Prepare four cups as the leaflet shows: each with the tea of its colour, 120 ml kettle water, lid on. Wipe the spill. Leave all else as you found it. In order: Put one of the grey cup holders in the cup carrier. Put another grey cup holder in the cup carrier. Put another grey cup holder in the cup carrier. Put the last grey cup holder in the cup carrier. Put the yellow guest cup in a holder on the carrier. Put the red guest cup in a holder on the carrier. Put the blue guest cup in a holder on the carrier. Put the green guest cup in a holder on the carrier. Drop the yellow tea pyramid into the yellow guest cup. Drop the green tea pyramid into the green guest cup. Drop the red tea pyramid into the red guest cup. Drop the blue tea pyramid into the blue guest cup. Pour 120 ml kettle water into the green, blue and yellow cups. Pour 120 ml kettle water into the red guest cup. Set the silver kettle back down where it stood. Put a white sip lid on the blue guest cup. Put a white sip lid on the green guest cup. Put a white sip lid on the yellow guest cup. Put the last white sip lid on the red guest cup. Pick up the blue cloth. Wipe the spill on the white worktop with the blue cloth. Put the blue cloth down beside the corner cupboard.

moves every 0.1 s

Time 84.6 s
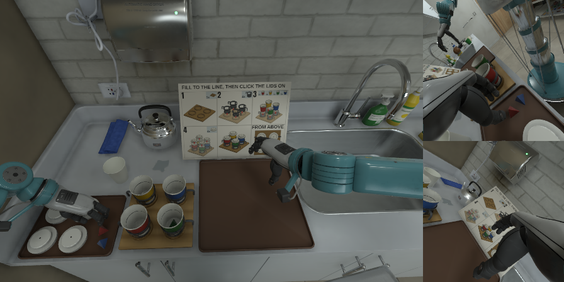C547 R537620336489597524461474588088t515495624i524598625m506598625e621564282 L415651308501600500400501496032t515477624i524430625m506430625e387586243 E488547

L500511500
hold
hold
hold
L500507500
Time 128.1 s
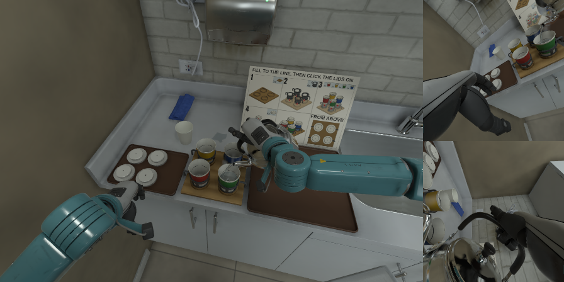C547 R534610361525561575434454559000t564596579i522542559m505544553e607574291 L455625303500600500513500401071t515496624i524410626m507410625e408606234 E488547

hold
hold
hold
hold
hold
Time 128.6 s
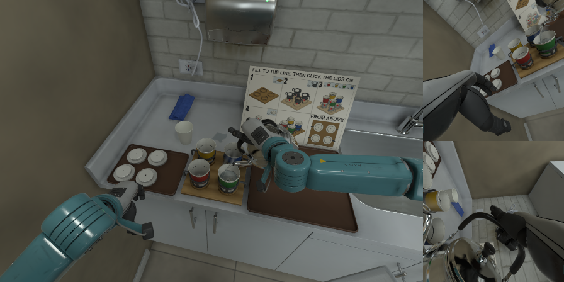C547 R534610361525561575434454559000t564596579i522542559m505544553e607574291 L455625303500600500513500401071t515496624i524410626m507410625e408606234 E488547

hold
R500498499
R504500500498500503500
R508502501497500507500
R511504502496500510500e511493493
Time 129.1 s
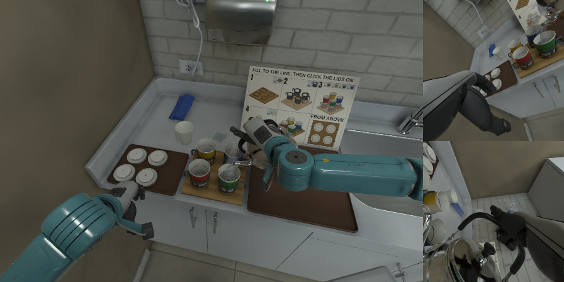C547 R536610362522564574436452560000t564596579i522542559m505544553e609573290 L455625303500600500513500401071t515496624i524410626m507410625e408606234 E488547

R511504504496500512500e511493493
R511501514497500509500e506493497
R509498523498500504500e501494503
R508495530e497495507
R507497531e494496509
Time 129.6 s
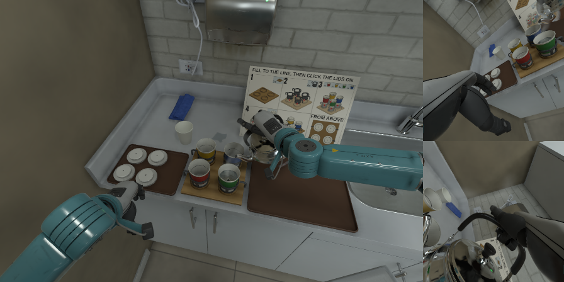C547 R541612371513569571443447563000t564596579i522542558m505544553e611570290 L455625303500600500513500401071t515496624i524410626m507410625e408606234 E488547

R507496532e493496510
R507498530e492497510
R505501528e491500509
R504502524500500498500e490501509
R497498513501500493500e490500509
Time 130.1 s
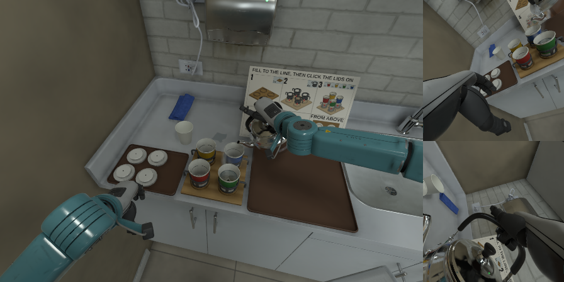C547 R544613386514569571443447562000t564596579i522542559m505544553e607570294 L455625303500600500513500401071t515496624i524410626m507410625e408606234 E488547

R491493502503500488500e492497509
R489492496503500488500e493497508
R492492496503500490500e495497506
R495495497502500494500e497498503
Re499498502
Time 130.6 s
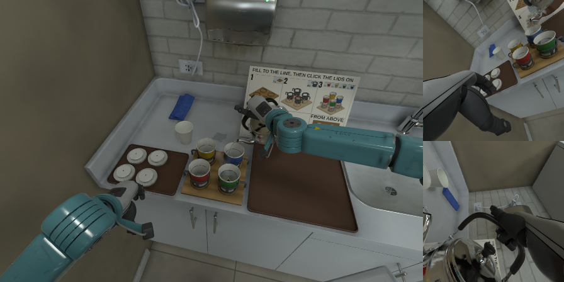C547 R540610387524562575435453560000t564596579i522542559m505544553e603570297 L455625303500600500513500401071t515496624i524410626m507410625e408606234 E488547

hold
R500498499
hold
hold
hold
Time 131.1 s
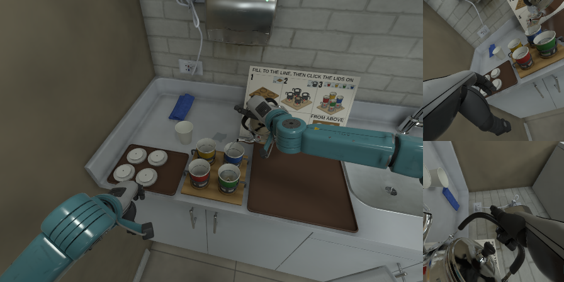C547 R540610387524562575435453560000t564596579i522542559m505544553e603570297 L455624303500600500513500401071t515496624i524410626m507410625e408606234 E488547

hold
R500498499
hold
R499497499500500498500
R497496498500500495500
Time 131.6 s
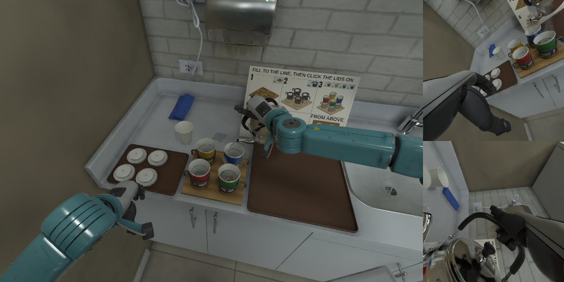C547 R540610387524561575434453559000t564596579i522542559m505544553e603570297 L455624303500600500513500401071t515496624i524410626m507410625e408606234 E488547

R495496497501500494500
hold
R497498499500500498500
R499498499
hold
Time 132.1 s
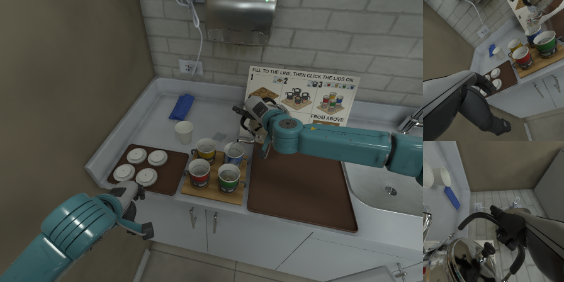C547 R539609386527559576432456559000t564596579i522542559m505544553e602570298 L455624303500600500513500401071t515496624i524410626m507410625e408606234 E488547

hold
hold
hold
hold
hold
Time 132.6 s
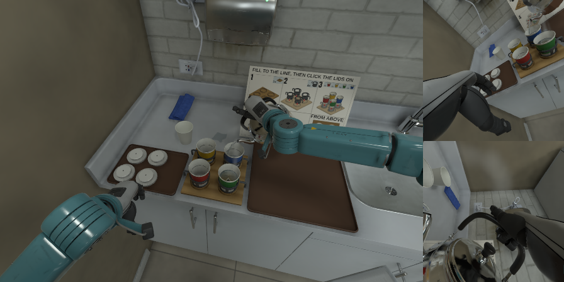C547 R539609386527559576432456559000t564596579i522542559m505544553e602570298 L455624303500600500513500401071t515496624i524410626m507410625e408606234 E488547

hold
hold
hold
hold
hold
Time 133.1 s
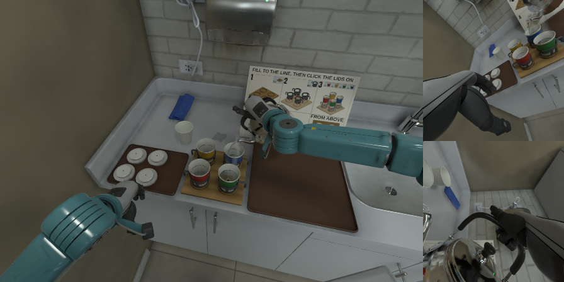C547 R539609386527559576432456559000t564596579i522542559m505544553e602570298 L455624303500600500513500401071t515496624i524410626m507410625e408606234 E488547

hold
R499498499
hold
hold
hold
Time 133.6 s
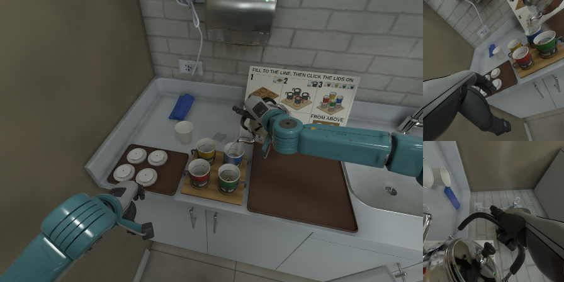C547 R539609386527559576432456559000t564596579i522542559m505544553e602570298 L455624303500600500513500401071t515496624i524410626m507410625e408606234 E488547

hold
hold
hold
R499498499500500498500
hold
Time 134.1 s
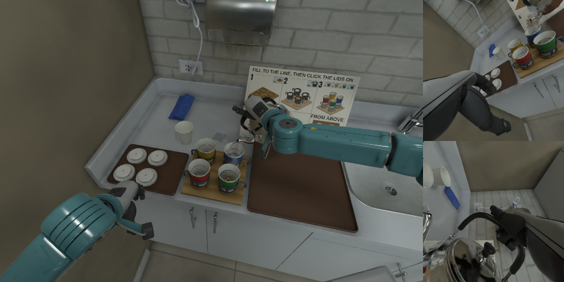C547 R539609386527559576432456559000t564596579i522542559m505544553e602570298 L455624303500600500513500401071t515496624i524410626m507410625e408606234 E488547

hold
hold
hold
hold
hold
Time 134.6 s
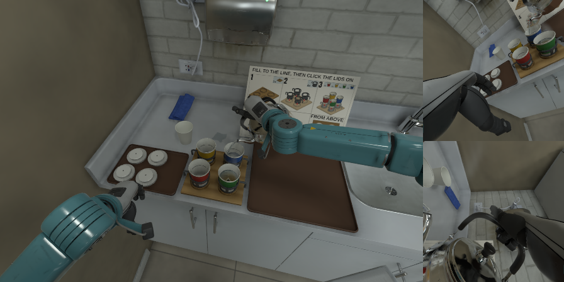C547 R539609386528559576432456559000t564596579i522542559m505544553e602570298 L455624303500600500513500401071t515496624i524410626m507410625e408606234 E488547

hold
hold
hold
hold
hold
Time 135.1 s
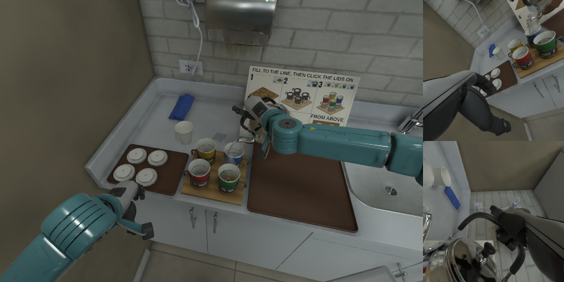C547 R539609386528559576432456559000t564596579i522542559m505544553e602570298 L455624303500600500513500401071t515496624i524410626m507410625e408606234 E488547

hold
hold
R499498499
R499498499500500498500
hold
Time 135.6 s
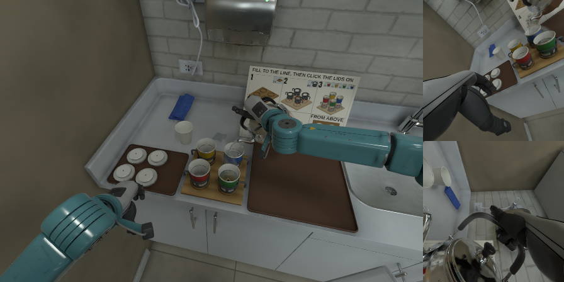C547 R539609386528559576432457559000t564596579i522542559m505544553e602570299 L455624303500600500513500401071t515496624i524410626m507410625e408606234 E488547

hold
hold
hold
hold
hold
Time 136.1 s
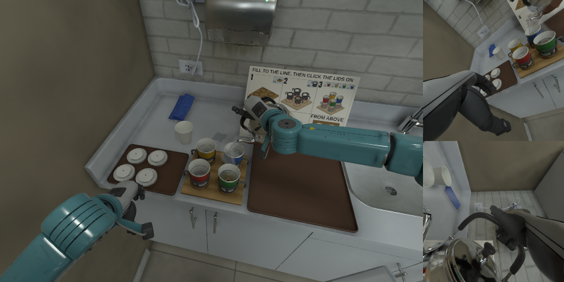C547 R539609386528558576432457559000t564596579i522542559m505544553e602570299 L455624303500600500513500401071t515496624i524410626m507410625e408606234 E488547

hold
hold
hold
hold
hold
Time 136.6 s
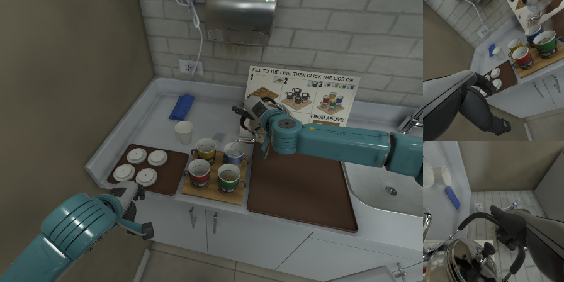C547 R539609386528558576432457559000t564596579i522542559m505544553e602570299 L455624303500600500513500401071t515496624i524410626m507410625e408606234 E488547

R500499499500500500500
R504500501498500504500
R508502502496500508500
R511503503496500511500
R508502504496499511500
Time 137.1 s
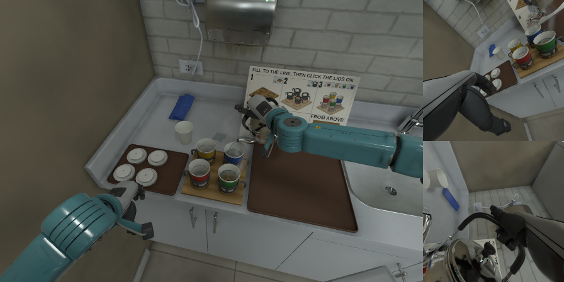C547 R540610387523563574435453560000t564596579i522542559m505544553e604570297 L455624303500600500513500401071t515496624i524410626m507410625e408606234 E488547

R495497507497496507500
R480491509499492502500
R471491511500490500500e486496513
R469494512500490500500e483497514
R468499512499490500500e480499514
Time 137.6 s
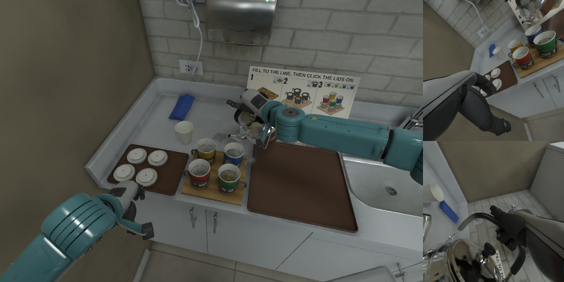C547 R531609392507567574433449553000t564596579i522542558m505544553e600569300 L455625303500600500513500401071t515496624i524410626m507410625e408606234 E488547

R469502511499490499500e479501513
R470503510500490499500e478502512
R471504510500491499500e478503511
R472504509500491499500e477503510
R474503507501492499500e479502509
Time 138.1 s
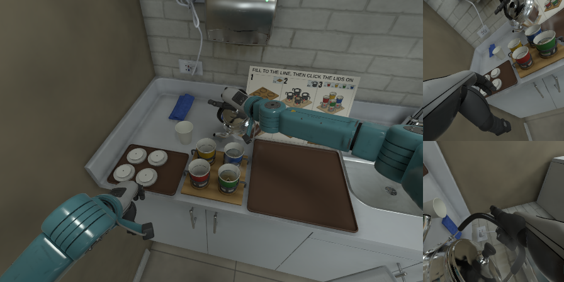C547 R515611398495567574424449541000t564596579i522542558m505544553e588572306 L455625303500600500513500401071t515496624i524410626m507410625e408606234 E488547

R480498501504495495500e486497507
R485495495506498490500e493493506
R490492493507499489500e497492505
R493494493506500491500e499493504
R496495496504500495500e499495503
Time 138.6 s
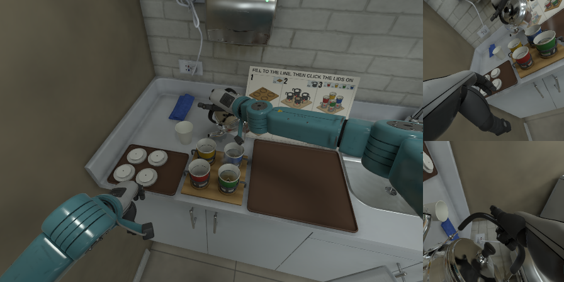C547 R508609397499560580416456532000t564596579i522542559m505544553e583570309 L455625303500600500513500401071t515496624i524410626m507410625e408606234 E488547

Re500497502
R500498499
R500498499500500499500
hold
hold
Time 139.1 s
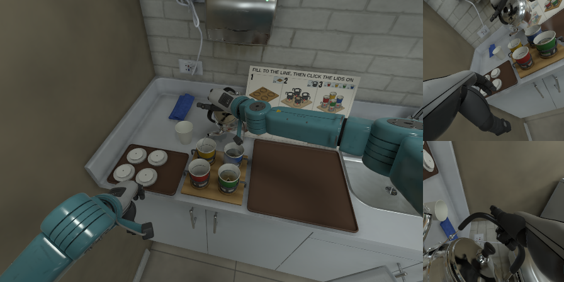C547 R507609397500559581416456532000t564596579i522542559m505544553e583570309 L455624303500600500513500401071t515496624i524410626m507410625e408606234 E488547

hold
hold
R498498498501500497500
R497497497503500496500
R497497497
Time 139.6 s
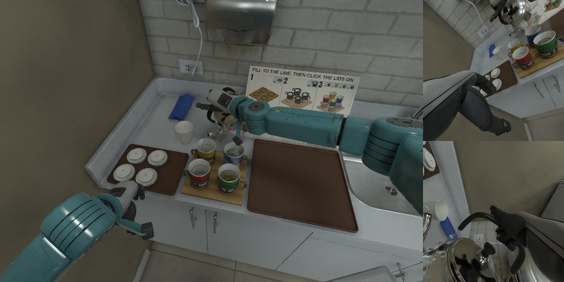C547 R507608397501557582415458531000t564596579i522542559m505544553e583569309 L455624303500600500513500401071t515496624i524410626m507410625e408606234 E488547

R499499498501500498500
hold
hold
hold
hold
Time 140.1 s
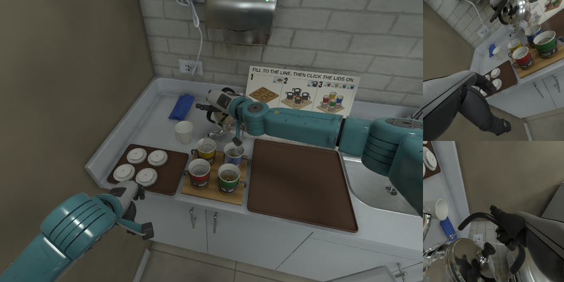C547 R506608396502557582415458531000t564596579i522542559m505544553e583570309 L455624303500600500513500401071t515496624i524410626m507410625e408606234 E488547

hold
hold
hold
R500498499500500498500
R499498499501500498500
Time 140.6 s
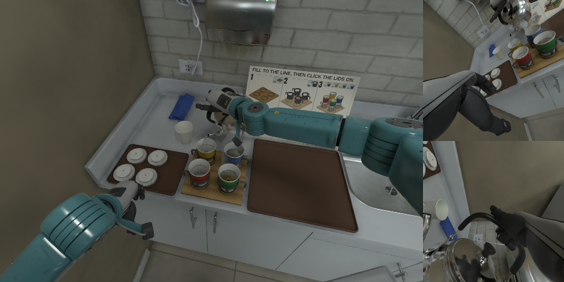C547 R506608396502557582414459531000t564596579i522542559m505544553e583569309 L455624303500600500513500401071t515496624i524410626m507410625e408606234 E488547

hold
R499499498
R500498499
hold
hold
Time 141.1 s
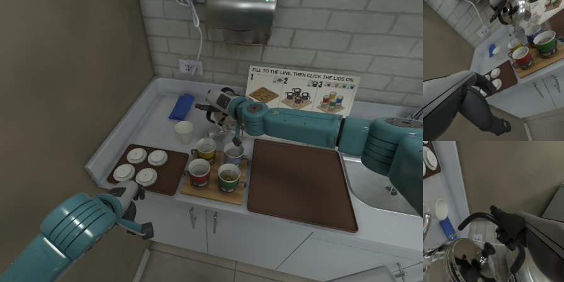C547 R506608396502556583414459530000t564596579i522542559m505544553e583570309 L455624303500600500513500401071t515496624i524410626m507410625e408606234 E488547

hold
hold
hold
R499498498500500498500
R498498498501500497500
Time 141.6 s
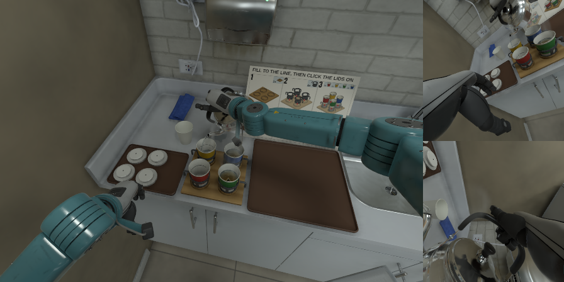C547 R506608396503556583414459530000t564596579i522542559m505544553e583569309 L455624303500600500513500401071t515496624i524410626m507410625e408606234 E488547

hold
hold
hold
hold
hold
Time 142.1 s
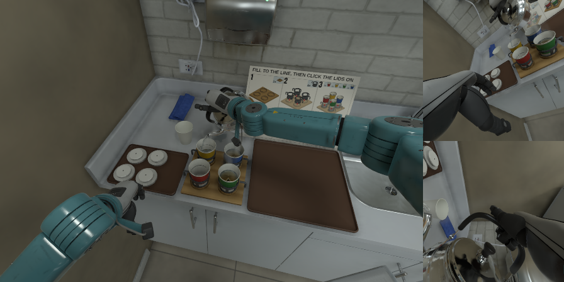C547 R506608396503555583413460530000t564596579i522542559m505544553e583569309 L455624303500600500513500401071t515496624i524410626m507410625e408606234 E488547

hold
hold
R499498498501500498500
hold
hold
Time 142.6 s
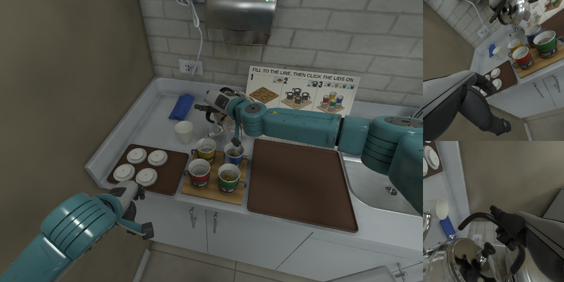C547 R505608396504554584413461530000t564596579i522542559m505544553e583569309 L455624303500600500513500401071t515496624i524410626m507410625e408606234 E488547

hold
hold
hold
hold
hold
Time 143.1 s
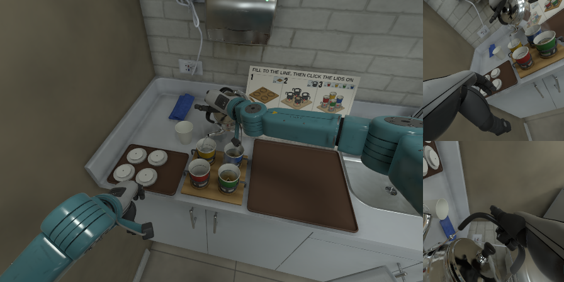C547 R505608396504554584413461530000t564596579i522542559m505544553e583569309 L455624303500600500513500401071t515496624i524410626m507410625e408606234 E488547

R499499499501500498500
R499498498
hold
hold
hold
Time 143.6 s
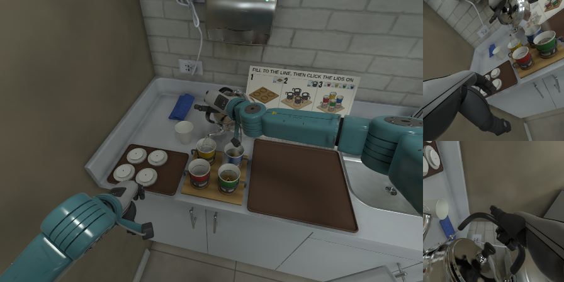C547 R505607395504554584413461529000t564596579i522542559m505544553e582569309 L455624303500600500513500401071t515496624i524410626m507410625e408606234 E488547

hold
hold
hold
hold
hold
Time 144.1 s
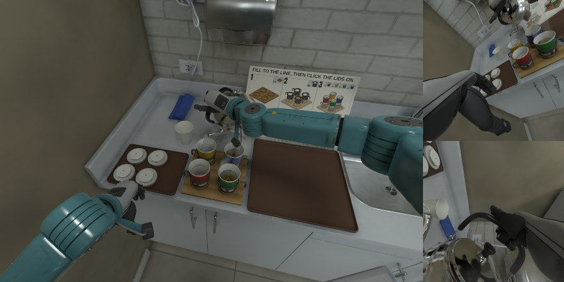C547 R505607395504554584413461529000t564596579i522542559m505544553e582569309 L455624303500600500513500401071t515496624i524410626m507410625e408606234 E488547

hold
hold
R499499499
hold
hold
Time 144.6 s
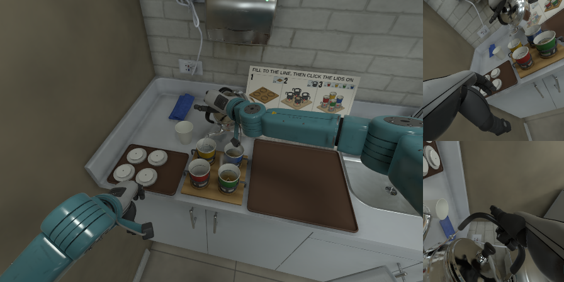C547 R505607395504554584413461529000t564596579i522542559m505544553e582569309 L455624303500600500513500401071t515496624i524410626m507410625e408606234 E488547

hold
hold
hold
hold
R501499500
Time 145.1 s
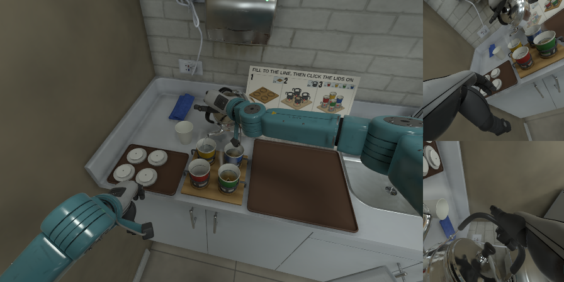C547 R505607395504554584413461529000t564596579i522542559m505544553e582569309 L455624303500600500513500401071t515496624i524410626m507410625e408606234 E488547

R504500502498500502500
R507501505495500506500
R509502506492500509500e505499498
R509501503492500509500e506498498
R504496490495500506500e511496497
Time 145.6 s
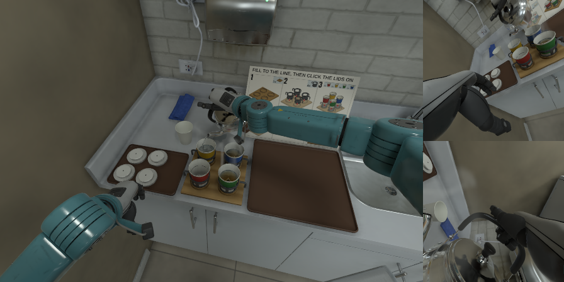C547 R508609397499561579417455533000t564596579i522542559m505544553e584570308 L455625303500600500513500401071t515496624i524410626m507410625e408606234 E488547

R497491476e514494497
R493488469e514492498
R493487469e513492498
R493488469e511494497
R494490470e508496497
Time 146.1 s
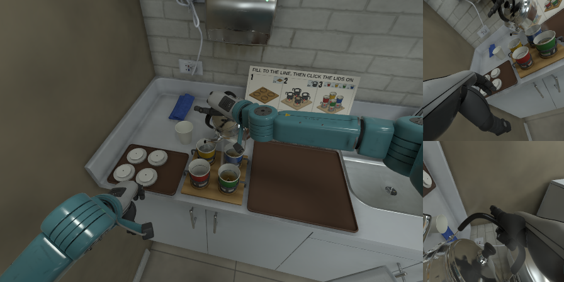C547 R506604385496563578419453534000t564596579i522542559m505544553e591567307 L455624303500600500513500401071t515496624i524410626m507410625e408606234 E488547

R494495471e506499497
R493499473501500497500e503502498
R491502480504500494500e496503501
R489504487507500490500e489503504
R490506491508500490500e488504504
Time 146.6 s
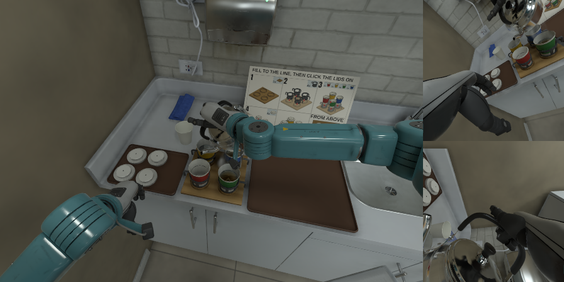C547 R502604371501559581416457532000t564596579i522542559m505544553e591569306 L455625303500600500513500401071t515496624i524410626m507410625e408606234 E488547

R492505493506500491500e490503504
R496502496503500495500e494502502
Re497500501
R500499500
hold
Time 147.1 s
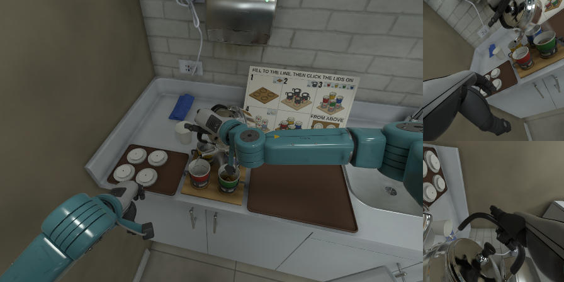C547 R500605370505554584413461530000t564596579i522542559m505544553e588570307 L455625303500600500513500401071t515496624i524410626m507410625e408606234 E488547

hold
hold
hold
hold
R498500498502500497500
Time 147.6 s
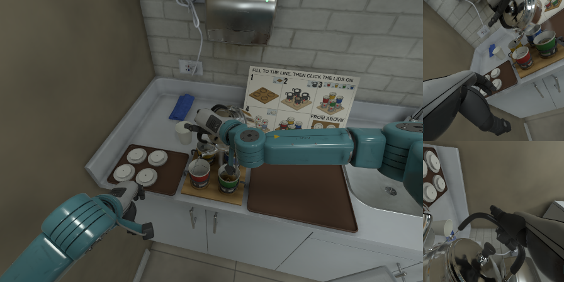C547 R500605370504554584413461529000t564596579i522542559m505544553e588570307 L455625303500600500513500401071t515496624i524410626m507410625e408606234 E488547

R497501497503500495500
R497501497
hold
hold
hold
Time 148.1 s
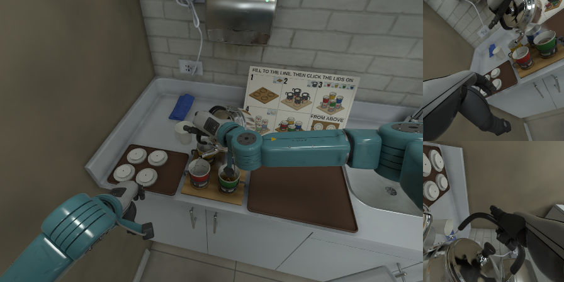C547 R499606369506551586411464529000t564596579i522542559m505544553e587571307 L455625303500600500513500401071t515496624i524410626m507410625e408606234 E488547

hold
hold
hold
hold
R499500499501500498500
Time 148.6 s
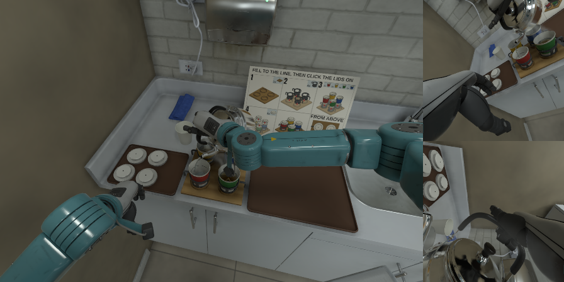C547 R499606369506551585411464529000t564596579i522542559m505544553e587571307 L455625303500600500513500401071t515496624i524410626m507410625e408606234 E488547

R498500498
R499500498501500498500
hold
hold
hold
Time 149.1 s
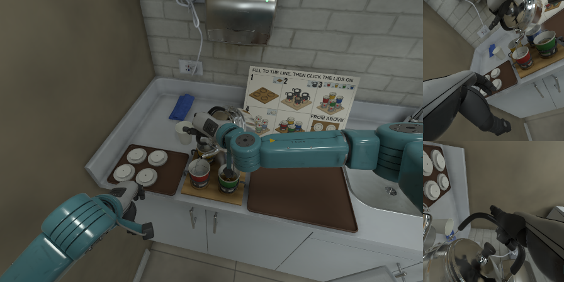C547 R498606369507550586411465528000t564596579i522542559m505544553e586571307 L455625303500600500513500401071t515496624i524410626m507410625e408606234 E488547

hold
hold
R499500499501500499500
R499501499501500498500
R499500499
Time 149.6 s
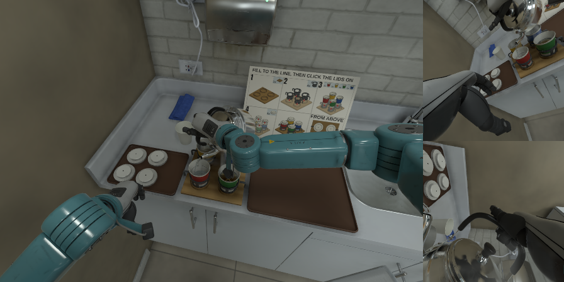C547 R498606369507550586411465528000t564596579i522542559m505544553e586571307 L455625303500600500513500401071t515496624i524410626m507410625e408606234 E488547

hold
hold
hold
hold
hold
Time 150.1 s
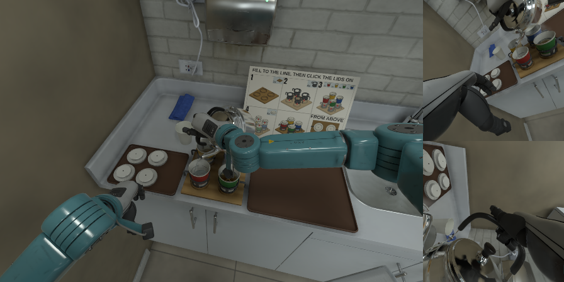C547 R498606369508549587410465528000t564596579i522542559m505544553e586571307 L455625303500600500513500401071t515496624i524410626m507410625e408606234 E488547

hold
hold
R499500498501500499500
R498501498501500498500
R498501498501500498500
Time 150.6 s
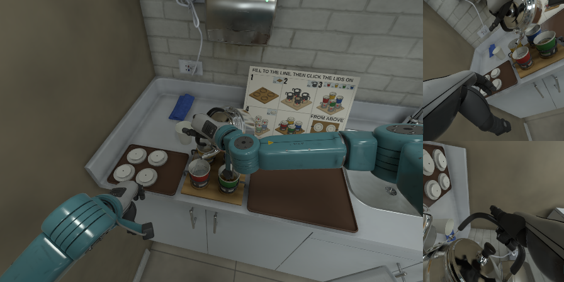C547 R498607368508549587410466528000t564596579i522542559m505544553e585572307 L455625303500600500513500401071t515496624i524410626m507410625e408606234 E488547

hold
R500499499
hold
hold
hold
